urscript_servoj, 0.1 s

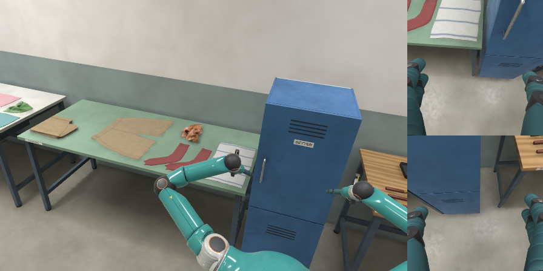R joints -25 129 79 113 -93 72 -30, 538 -251 1156, 71 0 -70, 0 -100 -1, 126, tips 0 -75 146, 12 74 147, -12 74 147. L joints 114 88 -54 121 -101 88 -28, 540 252 1149, 70 1 -71, 1 -100 -1, 126, tips 0 75 145, 12 -74 147, -12 -74 147. Torso joints 410. Base. Camera -629 87 2030, 83 24 -51, 31 -95 5
servoj([-0.4409, 2.2470, 1.3719, 1.9637, -1.6226, 1.2513, -0.5165]) # right
rq_move(0) # right
set_thumb([0.000, -0.075, 0.146]) # right
set_index([0.012, 0.074, 0.147]) # right
set_middle([-0.012, 0.074, 0.147]) # right
servoj([1.9959, 1.5292, -0.9393, 2.1072, -1.7578, 1.5298, -0.4943]) # left
rq_move(0) # left
set_thumb([0.000, 0.075, 0.145]) # left
set_index([0.012, -0.074, 0.147]) # left
set_middle([-0.012, -0.074, 0.147]) # left
set_torso([0.410])
set_base([0.000, 0.000, 0.0000])

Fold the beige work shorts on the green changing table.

servoj([-0.4409, 2.2486, 1.3718, 1.9629, -1.6226, 1.2516, -0.5159]) # right
servoj([1.9949, 1.5303, -0.9392, 2.1068, -1.7576, 1.5284, -0.4955]) # left
set_base([0.003, 0.021, -0.0015])
